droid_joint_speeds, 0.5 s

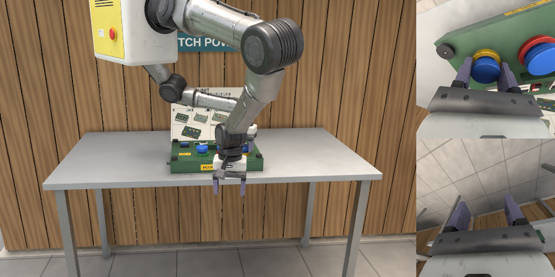R joints -13 83 -66 125 16 -43 29, 94 -409 132, 0 0 -100, -73 68 0, 67. L joints 31 -7 -61 60 24 -83 86, 440 -91 93, 0 0 -100, -52 85 0, 50. Torso joints 601. Base. Camera -503 -1114 614, 56 76 -33, 81 -59 0

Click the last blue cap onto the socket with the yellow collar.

[0.00, -0.01, 0.00, 0.00, 0.00, 0.00, 0.00, 0.28, 0.00, 0.02, 0.01, 0.11, 0.00, -0.09, 0.02, 0.58, 0.001, 0.000, 0.000, 0.000]
